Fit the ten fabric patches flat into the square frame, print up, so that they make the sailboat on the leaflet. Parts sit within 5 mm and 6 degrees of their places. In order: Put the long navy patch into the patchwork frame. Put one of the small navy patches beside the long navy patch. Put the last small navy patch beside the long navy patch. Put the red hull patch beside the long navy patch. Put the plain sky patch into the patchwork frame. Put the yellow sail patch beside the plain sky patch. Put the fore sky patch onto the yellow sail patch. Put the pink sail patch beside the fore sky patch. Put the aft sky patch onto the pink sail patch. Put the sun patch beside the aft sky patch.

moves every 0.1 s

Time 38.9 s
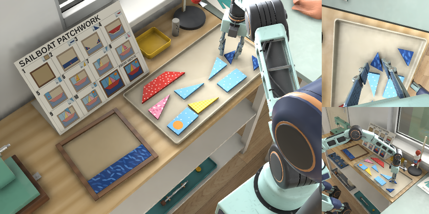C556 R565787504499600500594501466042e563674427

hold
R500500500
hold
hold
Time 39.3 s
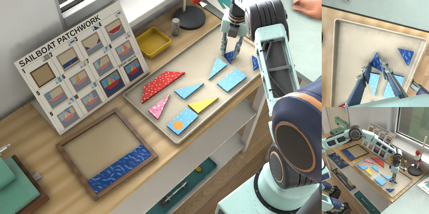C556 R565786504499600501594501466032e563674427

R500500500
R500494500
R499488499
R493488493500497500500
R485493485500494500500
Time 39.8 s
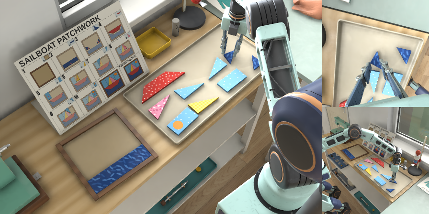C556 R565783503499600501594501467032e562671426

R474494475500489500500
R466493466500486500500
R459493458500483499500
R454494453500481499500
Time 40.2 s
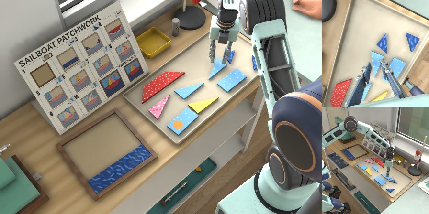C556 R550780489499600501599501487032e555658418

R452494452500480500500
R452495451499480500500
R451495450499479500500
R452496452499480500500
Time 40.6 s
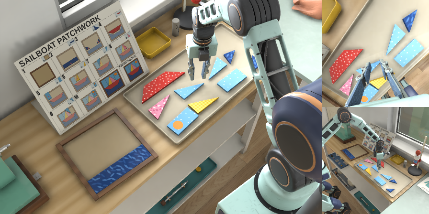C556 R528778467499600501598500518032e547648406

R453497453499480500500
R452498451499480500500
R451499450500480500500
R451499451500480500500
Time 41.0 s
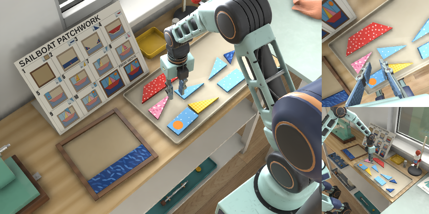C556 R510777449499600501590500543032e539642396

R452500452499480500500
R452501452499480500500
R453502452500480500500
R453502452500480500500
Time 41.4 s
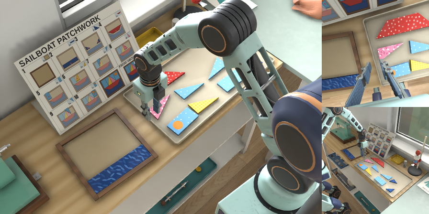C556 R486778426500600501571500571032e530642387

R451503451499480500500
R452504452499480500500
R452504452500480501500
R451504451500480501500
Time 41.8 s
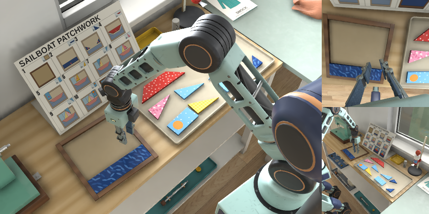C556 R465779405500600501546500589032e519645379

R451505451500480500500
R452506452500480500500
R460505459500484501500
R469504468500489501500
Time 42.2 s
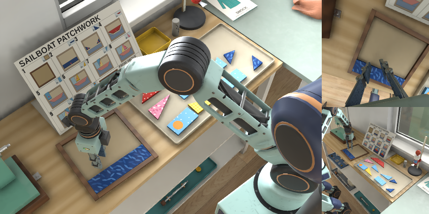C556 R445781385500600501519499598032e508653371

R477503477500493501500
R485502485499496501500
R492501493
R497500498
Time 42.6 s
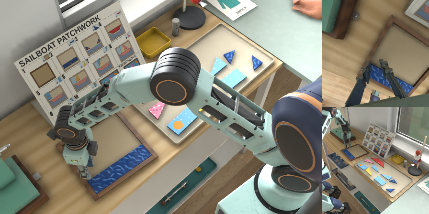C556 R437782378499600500512500599032e505656368

R499500499500500500500
R500500500
hold
hold
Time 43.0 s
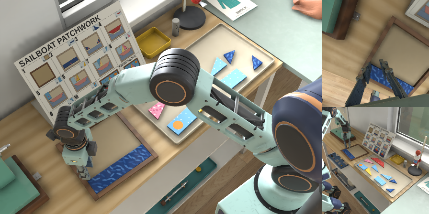C556 R437782377499600500512500599032e504656368

hold
R507495507500503500517
R516489515500507500500
R525486525500511500500
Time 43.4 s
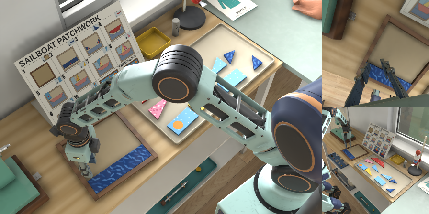C556 R440780381499600500517500599044e507654369

R533486534500514500500
R540490541500516500500
R545493546500519500500
R546495548500520499500
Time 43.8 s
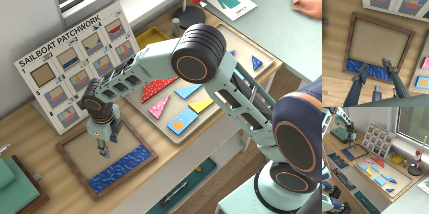C556 R457775397499600501540500592049e517645375

R548495549500520499500
R549495549499520500500
R548496548500520500500
R547498547500520499500
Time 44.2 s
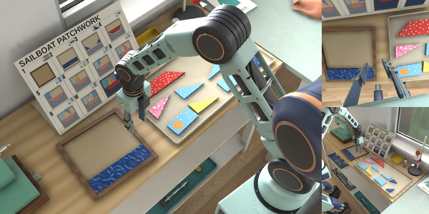C556 R476773416498600500563501578049e528640383

R547498548500520499500
R547498548500520499500
R547499549500520500500
R546501548500519500500
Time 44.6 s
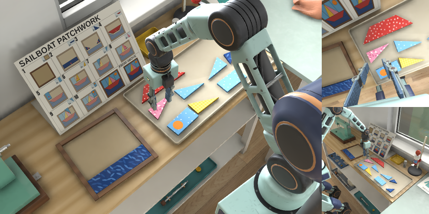C556 R499773439499600500585501552049e537640391

R548501549500520500500
R547501548500520499500
R547502548500520499500
R547504548501520500500
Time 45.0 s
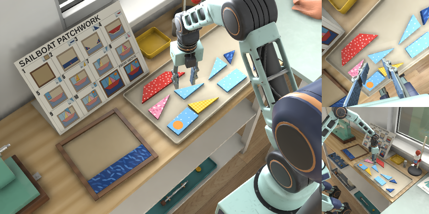C556 R520773461499600500597501524049e544644401

R547504547501519500500
R549504549501520500500
R547505549500520500500
R547506549500520500500
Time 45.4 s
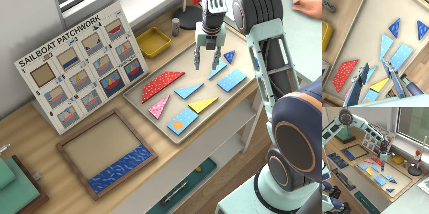C556 R541775481499600500600501494049e552652412

R546506547501519500500
R540505541501516500500
R532504533501512500500
R521503522501507499500
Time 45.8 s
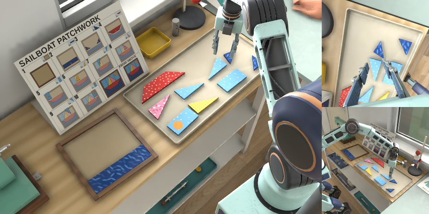C556 R557777497499600499596501472049e560665422

R514502514501504499500
R507501508
R504500504
hold
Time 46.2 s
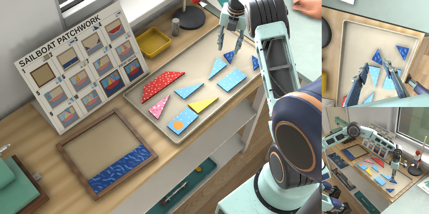C556 R563778503499600500594501467049e562668424

hold
hold
hold
hold
R503508502
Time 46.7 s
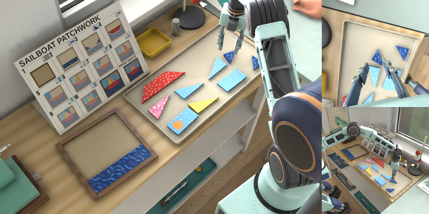C556 R563778503499600501594501467049e561668424

R505516503
R504519502
R501515501
R500512500
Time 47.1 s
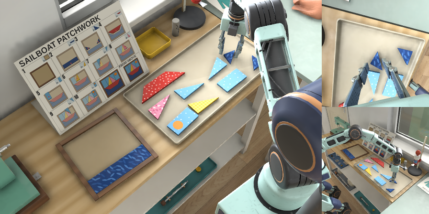C556 R564784504500600500594501467049e562673427

R500508501501500500483
R500504500
hold
hold
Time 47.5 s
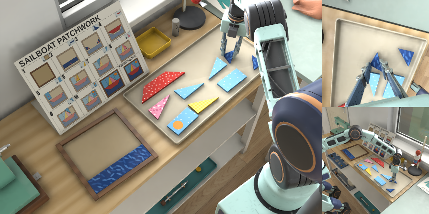C556 R565786504500600501594501467031e562673427

R499501500
R500494500
R499488499
R493488493500497500500
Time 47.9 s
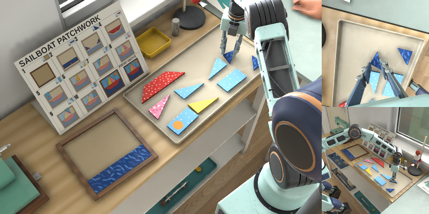C556 R564783504499600501595501468032e562672426

R485492485499494500500
R474494475500489500500
R467493467500486500500
R459493458500483500500
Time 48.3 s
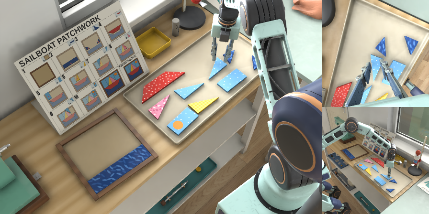C556 R552780492499600501599501485032e557662420

R454494453499481500500
R452495451499480500500
R451495450499480500500
R452495451500480500500
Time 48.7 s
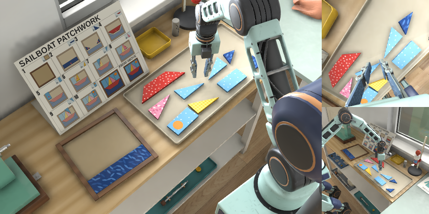C556 R531778470499600501599501515032e549650409

R452496451500480500500
R452497452499480500500
R453498452499480499500
R452499451499480500500
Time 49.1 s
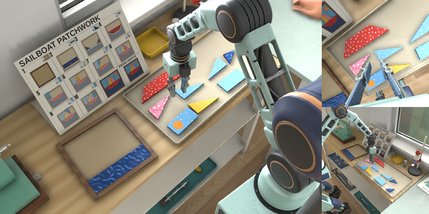C556 R509777449500600501590500544032e540643398

R453499452499481500500
R453500452500480500500
R452500452500480500500
R453501452499480500500
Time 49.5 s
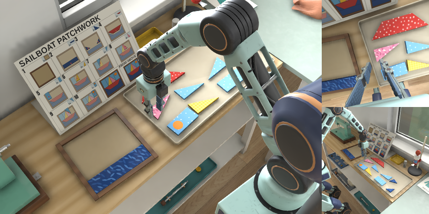C556 R491777431499600501575500566032e532641389

R452502451499480500500
R452504451500480500500
R452504451500480500500
R452504452500481501500
